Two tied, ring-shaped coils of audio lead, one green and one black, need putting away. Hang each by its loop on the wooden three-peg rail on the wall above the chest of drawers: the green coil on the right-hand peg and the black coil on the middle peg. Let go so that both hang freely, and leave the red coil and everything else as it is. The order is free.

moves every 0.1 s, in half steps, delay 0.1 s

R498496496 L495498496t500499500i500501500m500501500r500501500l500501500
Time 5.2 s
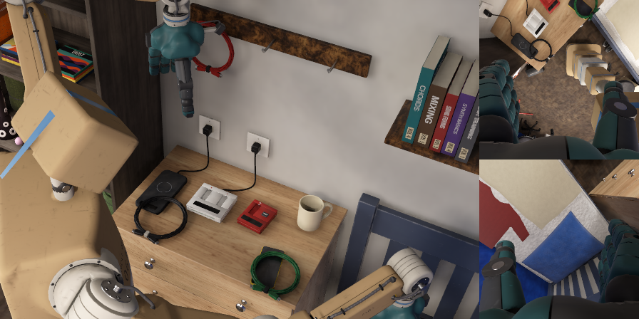C542 R598817453500600500469500595157t500404681i543593684m514593684r486593684l457593684e524772418 L472724571499600500531500405156t500597680i543407683m514407683r486407683l457407683e388656564

L495498496500480500500t500494500i500506500m500506500r500506500l500506500
R497498498 L497496498500450500500t500488500i500512500m500512500r500512500l500512500
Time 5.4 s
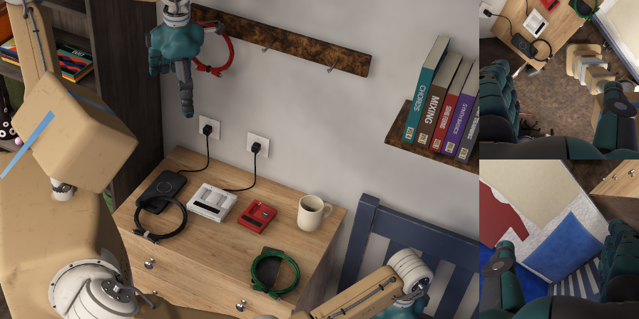C542 R598817453500600500469500595157t500404681i543593684m514593684r486593684l457593684e525771418 L472724571499600499536500407156t500595681i543408684m514408684r486408684l457408684e388656564

L497496498500424500500t500488500i500512500m500512500r500512500l500512500
L495498496500406500500t500489500i500511500m500511500r500511500l500511500
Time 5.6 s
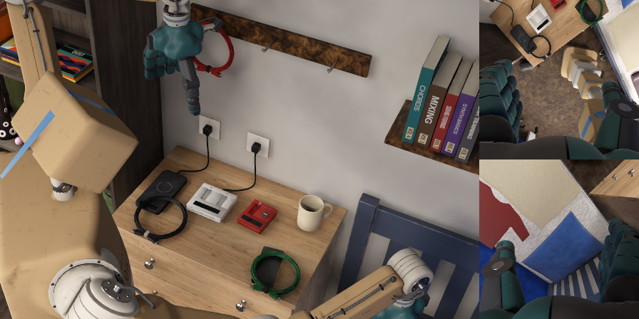C542 R598817453500600500469500595157t500404681i543593684m514593684r486593684l457593684e525772419 L472724571499600499561500421144t500587681i543417684m514417684r486417684l457417684e388656564

L495498496500398500500t500490499i500511500m500511500r500511500l500511500
L495496496500396500500t500490500i500511500m500511500r500511500l500511500
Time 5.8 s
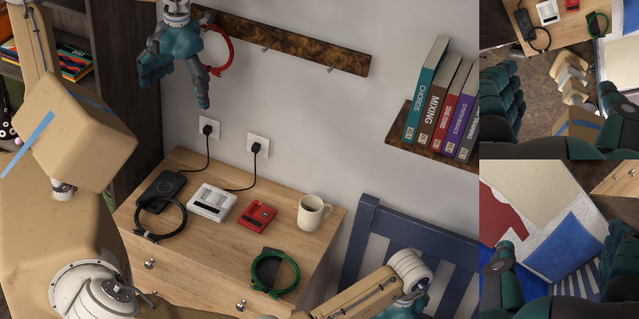C542 R598817453500600500469500595157t500404681i543593684m514593684r486593684l457593684e524772418 L472724571499600499587500450133t500582681i543423684m514423684r486423684l457423684e388656564

L495496496500396500500t500490500i500511500m500511500r500511500l500511500
L495498496500396500500t500490500i500511500m500511500r500511500l500511500
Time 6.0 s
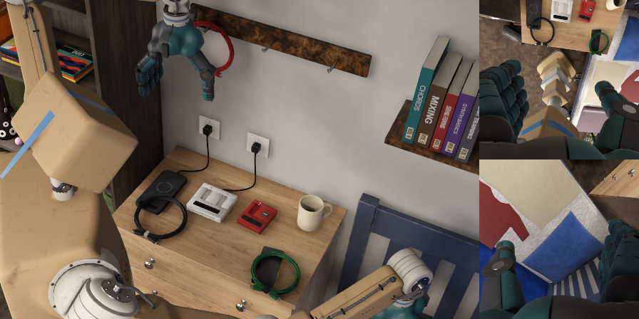C542 R598817453500600500469500595157t500404681i543593684m514593684r486593684l457593684e524772418 L472724571499600499599501488121t500577681i543430684m514430684r486430684l457430684e388656564

L495498496502396501500t500490500i500511500m500511500r500511500l500511500
L495496496502396501500t500490500i500511500m500511500r500511500l500511500
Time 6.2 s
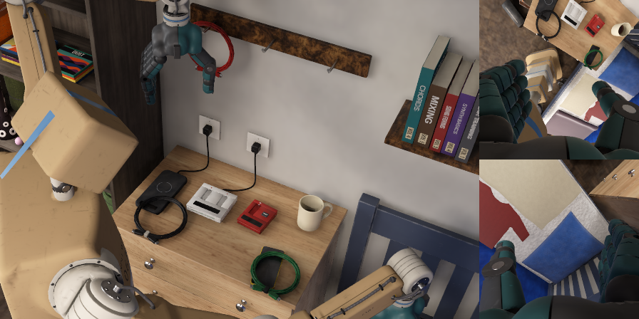C542 R598817453500600500469500595157t500404681i543593684m514593684r486593684l457593684e524772419 L472724571499600499596501528109t500571681i543436684m514436684r486436684l457436684e388656564

R498496496 L496496495500396500500t500490500i500511500m500511500r500511500l500511500
L495498496500396500500t500490500i500511500m500511500r500511500l500511500
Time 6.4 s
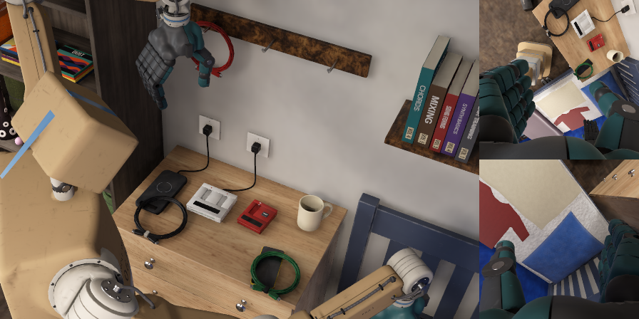C542 R598817453500600500469500595157t500404681i543593684m514593684r486593684l457593684e525772419 L472724571499600500578501563098t500566681i543443684m514443684r486443684l457443684e388656564

L497498498500396500500t500490500i500511500m500511500r500511500l500511500
L497498498500396500500t500490500i500512500m500512500r500512500l500512500
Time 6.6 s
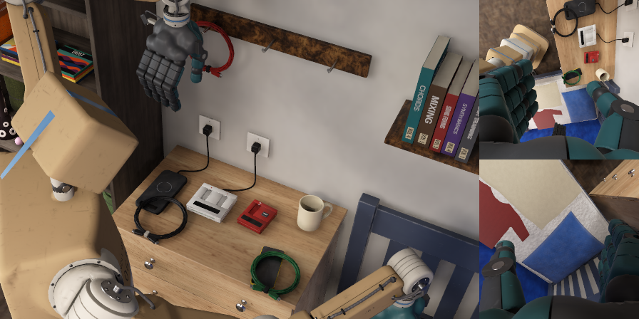C542 R598817453500600500469500595157t500404681i543593684m514593684r486593684l457593684e525772418 L472724571499600500547501588087t500561681i543449684m514449684r486449684l457449684e388656564

L495496496500424500500t500490500i500512500m500512500r500512500l500512500
L495496496500468500500t500489500i500512500m500512500r500512500l500512500
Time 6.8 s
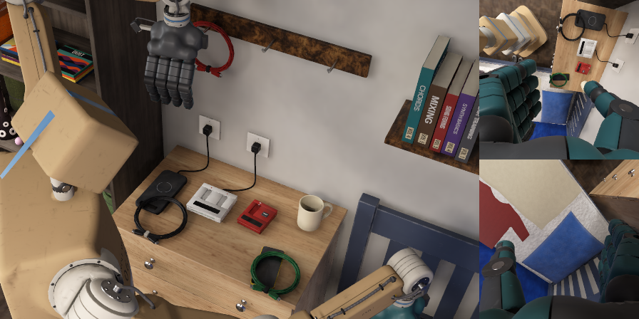C542 R598817453500600500469500595157t500404681i543593684m514593684r486593684l457593684e525772419 L472724571499600500517501599075t500556681i543456684m514456684r486456684l457456684e388656564

Lt500489500i500512500m500512500r500512500l500512500
L495498496t500489500i500506500m500506500r500506500l500506500
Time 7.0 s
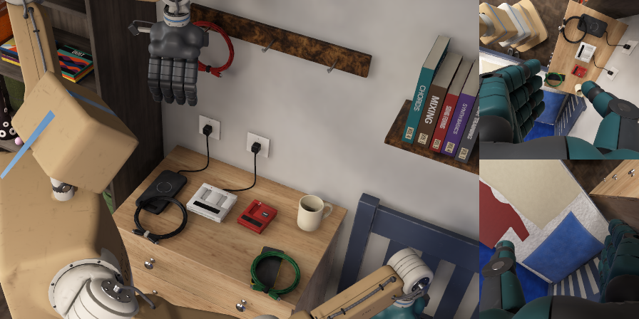C542 R598817453500600500469500595157t500404681i543593684m514593684r486593684l457593684e525772418 L472724571499600500514501599062t500551681i543463684m514463684r486463684l457463684e388656564

Lt500488499i500505499m500505499r500505499l500505499
Lt500488500
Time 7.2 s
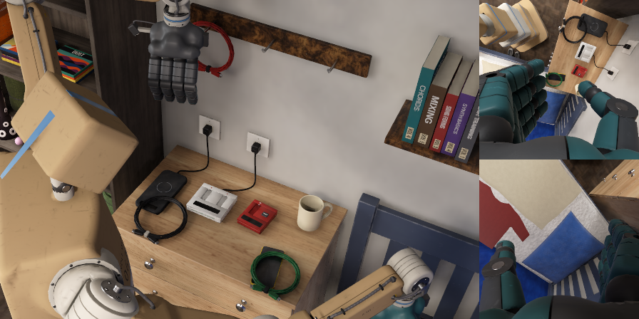C542 R598817453500600500469500595157t500404681i543593684m514593684r486593684l457593684e525772418 L472724571499600499514501599054t500545681i543466684m514466684r486466684l457466684e388656564

Lt500496499i500504499m500504499r500504499l500504499
L497502493498498499500i500501500m500501500r500501500l500501500
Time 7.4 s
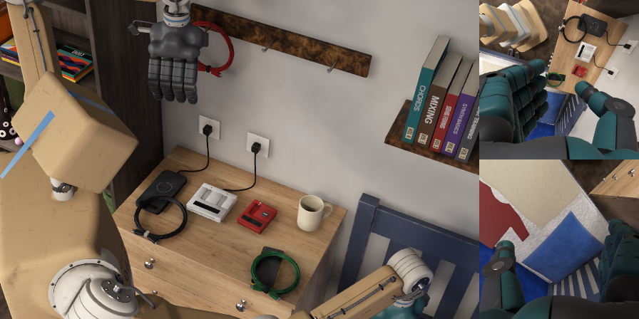C542 R598817453500600500469500595157t500404681i543593684m514593684r486593684l457593684e525772418 L472724571499600499514501599047t500540681i543468683m514468683r486468683l457468683e388656564

L504516488491494499500t500495499
L511532481484490498500t500491498i500502500m500502500r500502500l500502500
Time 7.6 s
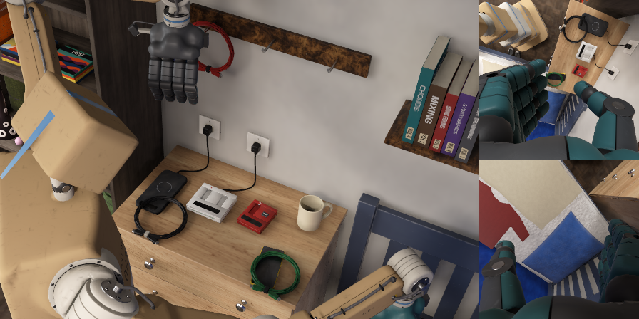C542 R598817453500600500469500595157t500404681i543593684m514593684r486593684l457593684e525772418 L473726570500600497512503599046t500540680i543468683m514468683r486468683l457468683e389656565

L519544474478486496500t500499500i500499500m500499500r500499500l500499500
L523554465469482495500t500499500i500500501m500500501r500500501l500500501
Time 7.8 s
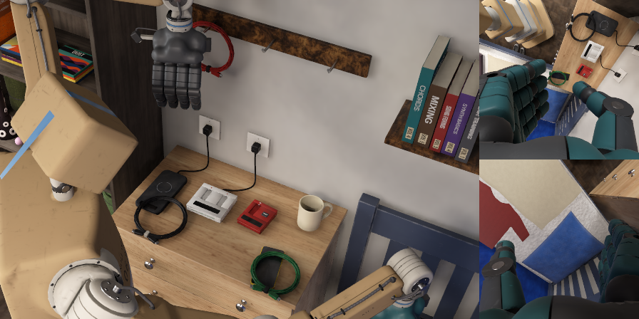C542 R598817453500600500469500595157t500404681i543593684m514593684r486593684l457593684e525772419 L475731567501599489507511599041t500536680i543469683m514469683r486469683l457469683e391658568

L525564454462474495500t500500501i500499500m500499500r500499500l500499500
L527570448455466497500
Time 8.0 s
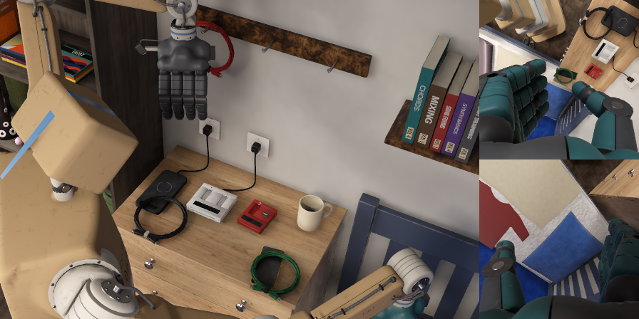C542 R598817453500600500469500595157t500404681i543593684m514593684r486593684l457593684e525772419 L479738563504597475498525597043t500537680i543468684m514468684r486468684l457468684e392662574

L528572441450460501500
L527570438446452503500t500499500
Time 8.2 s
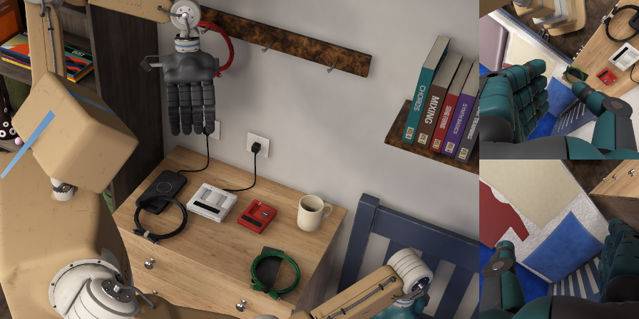C542 R598817453500600500469500595157t500404681i543593684m514593684r486593684l457593684e524772418 L482747556508591458484542589042t500536680i543468683m514468683r486468683l457468683e395667580

L530566438441442507500
L528562444435436512500
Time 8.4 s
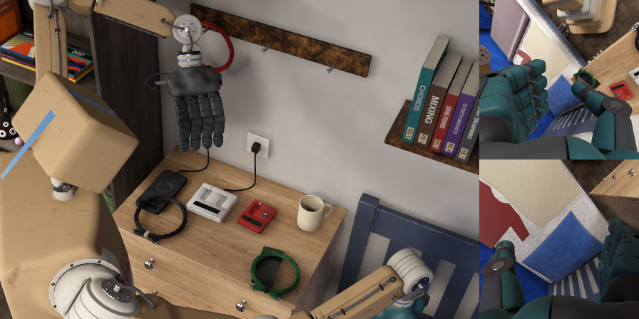C542 R598817453500600500469500595157t500404681i543593684m514593684r486593684l457593684e524772418 L487754549516580442465559572042t500536680i543468683m514468683r486468683l457468683e396675587

L525558454433428518500
L523556468431422527500e484594550
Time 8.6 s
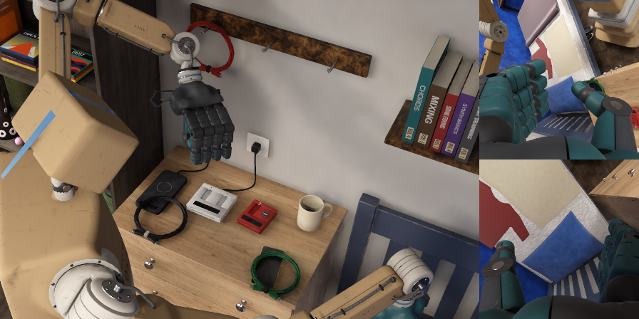C542 R598817453500600500469500595157t500404681i543593684m514593684r486593684l457593684e524772418 L491761544528565430444571543042t500536680i543468683m514468683r486468683l457468683e394686595

L518556481429418533500
L512562497429416540500
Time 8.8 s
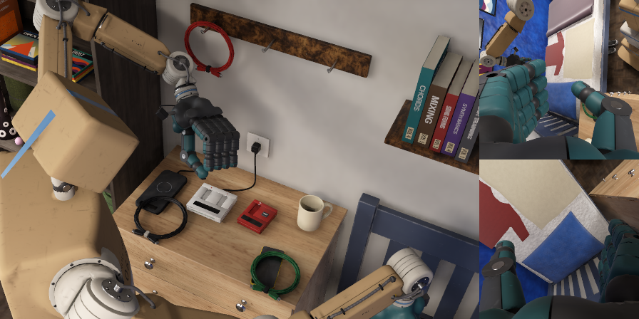C542 R598817453500600500469500595157t500404681i543593684m514593684r486593684l457593684e524772418 L495768542543550425427569504042t500536680i543468683m514468683r486468683l457468683e392696598

L502566511430414546500
L490574525431414551500e438592507
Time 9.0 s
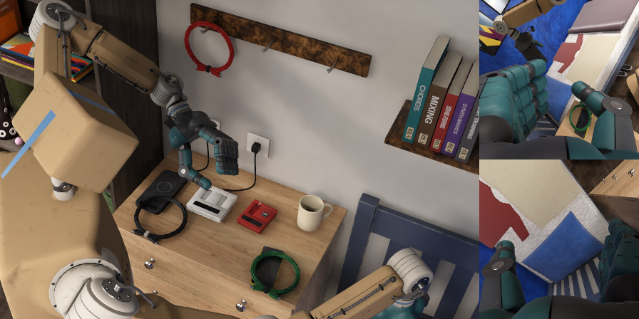C542 R598817453500600500469500595157t500404681i543593684m514593684r486593684l457593684e524772418 L496775543559539429422551463042t500536680i543468683m514468683r486468683l457468683e386707601

L474582533430416556500e426590496
L457590536432420557500
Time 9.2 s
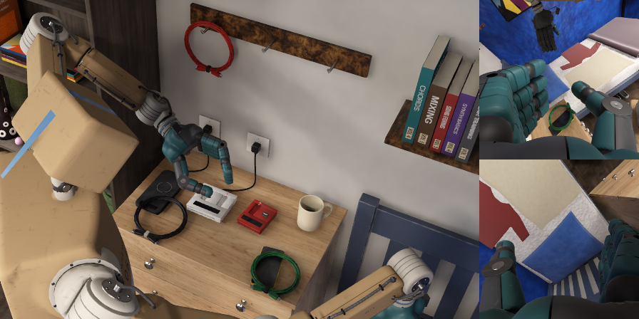C542 R598817453500600500469500595157t500404681i543593684m514593684r486593684l457593684e525772418 L495785547573535441432520429042t500536680i543468683m514468683r486468683l457468683e378717600

L444594534436424558500
L431594527442428557500
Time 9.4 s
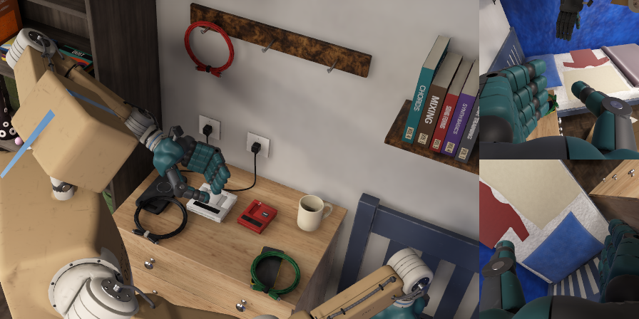C542 R598817453500600500469500595157t500404681i543593684m514593684r486593684l457593684e525772418 L489796551581537454456487411042t500536680i543468683m514468683r486468683l457468683e368726597

L421590517446434555500
L415584508448440551500
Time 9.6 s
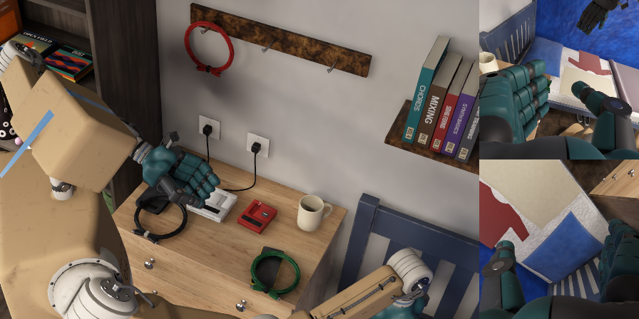C542 R598817453500600500469500595157t500404681i543593684m514593684r486593684l457593684e525771418 L481807554583545467485461409042t500536680i543468683m514468683r486468683l457468683e359732592

L414576500453446548500
L417564492460454542500
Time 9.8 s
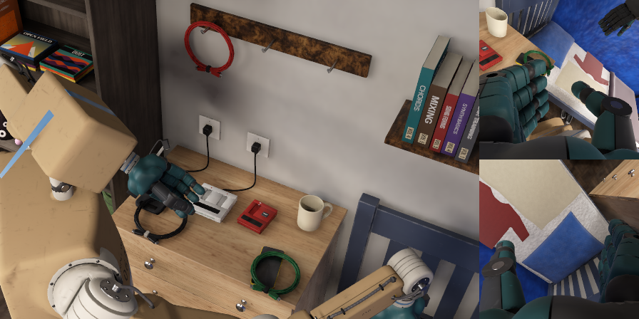C542 R598817453500600500469500595157t500404681i543593684m514593684r486593684l457593684e525771418 L472817554580554475512444418042t500536680i543468683m514468683r486468683l457468683e351736586

L425550488466460537500
L436538486471468531500
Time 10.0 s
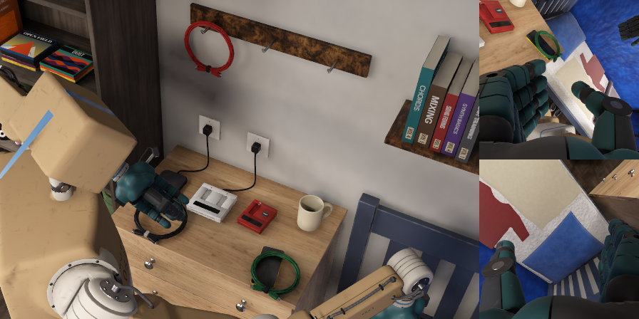C542 R598817453500600500469500595157t500404681i543593684m514593684r486593684l457593684e525771418 L463823553576562480533436431042t500536680i543468683m514468683r486468683l457468683e345737581

L448528487477476525500
L462518488484484518500
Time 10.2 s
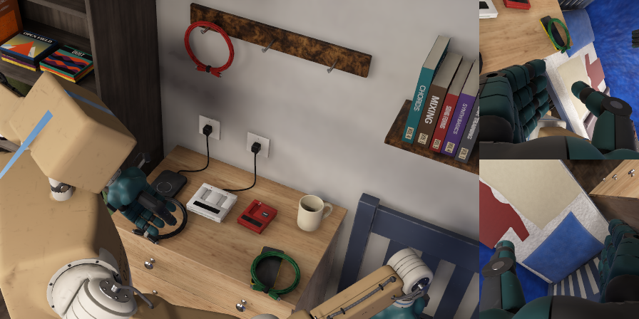C542 R598817453500600500469500595157t500404681i543593684m514593684r486593684l457593684e525771419 L457827552572567481546433441042t500536680i543468683m514468683r486468683l457468683e342737579

L477508491492492511500
L489500495496498505500
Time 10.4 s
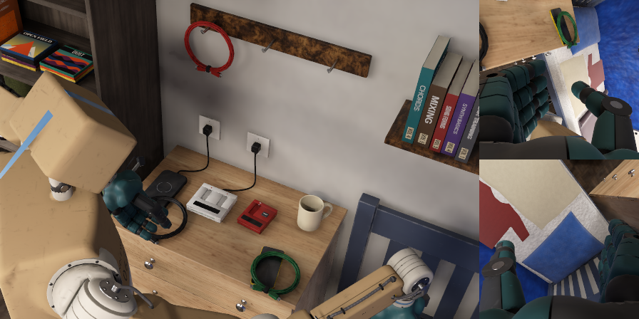C542 R598817453500600500469500595157t500404681i543593684m514593684r486593684l457593684e525771419 L454829551570569482552433446042t500536680i543468683m514468683r486468683l457468683e341737577

hold
hold
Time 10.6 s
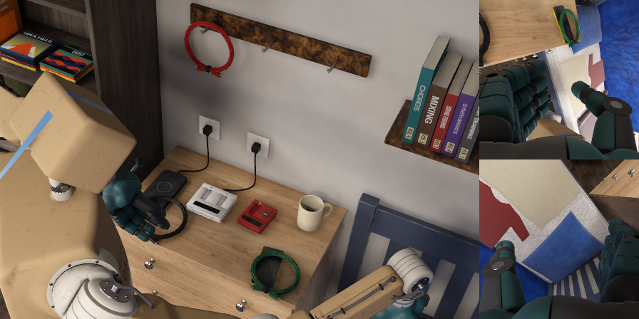C542 R598817453500600500469500595157t500404681i543593684m514593684r486593684l457593684e525771419 L454829551570569481552433447042t500536680i543468683m514468683r486468683l457468683e341736578

hold
L494512515500496507500
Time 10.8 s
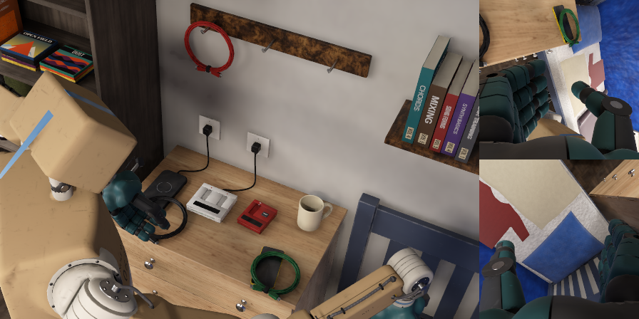C542 R598817453500600500469500595157t500404681i543593684m514593684r486593684l457593684e525771419 L454829551569569481552434446042t500536680i543468683m514468683r486468683l457468683e342736578

L491530533498490516500
L486540547496484522500
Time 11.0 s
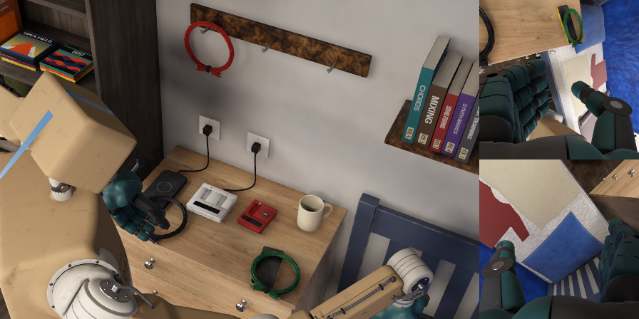C542 R598817453500600500469500595157t500404681i543593684m514593684r486593684l457593684e525771419 L453832554566573483558436449042t500536680i543468683m514468683r486468683l457468683e342738579

L481544558497480528500
L477544562498480530500
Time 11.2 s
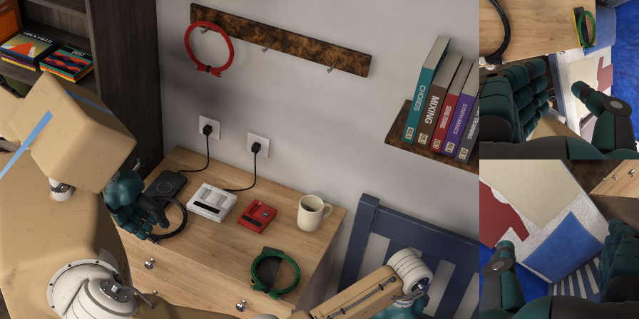C542 R598817453500600500469500595157t500404681i543593684m514593684r486593684l457593684e525771419 L452837559561578486565440453042t500536680i543468683m514468683r486468683l457468683e343739579

L476540561497480532500
L473536562497480532500
